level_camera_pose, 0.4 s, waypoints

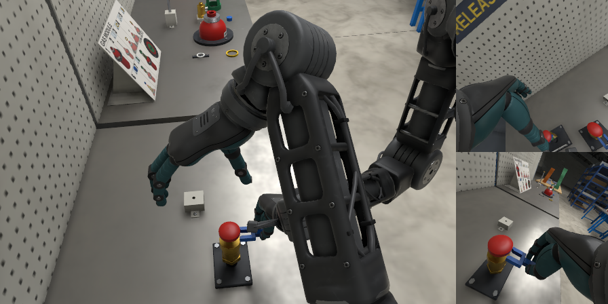R 47 676 451, -17 98 -2, -8 1 100, 9, tips 15 36 124, 23 59 125, 6 59 125, -10 43 56. L -51 370 331, 0 100 0, 100 0 8, 96, tips 15 12 123, 21 -106 124, 4 -106 125, -13 -107 122. Base. Camera 1669, -3 69 72, 100 5 0
R512669363483598498492501600009t500500500i500500500m500500500r500500500 L487592333500600500600500508096t500500500i500500500m500500500r500500500 B500500500

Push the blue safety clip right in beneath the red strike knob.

R509670362486599499489499599000t501518493i499491496m499491496
